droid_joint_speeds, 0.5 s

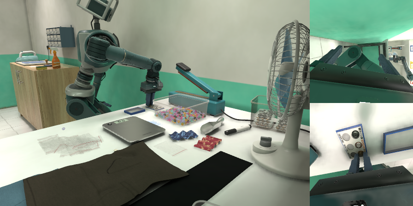R joints 61 95 -80 122 -87 73 86, 287 -382 772, -9 17 -98, -87 -50 0, 13. L joints -10 46 -102 46 64 95 58, 78 344 513, 80 -57 -18, -8 -41 91, 110. Torso joints 286. Base. Camera 86 -1528 1103, 19 94 -27, 98 -20 -1

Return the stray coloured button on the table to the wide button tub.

[0.10, 0.42, 0.16, 0.08, 0.28, 0.22, -0.32, 0.88, 0.00, 0.00, 0.00, 0.00, 0.00, 0.00, 0.00, 0.00, 0.000, 0.000, 0.000, 0.000]
